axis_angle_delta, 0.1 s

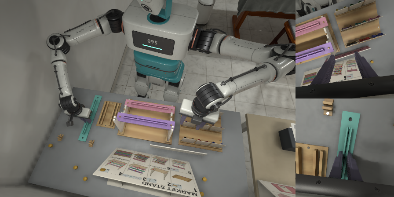R 512 -300 823, 0 0 -100, 17 -99 0, 13. L 418 271 1074, 0 0 -100, 0 100 0, 60. Base. Camera 681 184 1730, -43 -18 -88, -34 94 -2

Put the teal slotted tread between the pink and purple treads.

right position: 0.0 0.1 0.7; rotation: -0.67 -0.70 -0.23 0.2; gripper: 0.0
left rotation: -1.00 -0.03 0.09 0.1
base: 0.0 0.0 0.0
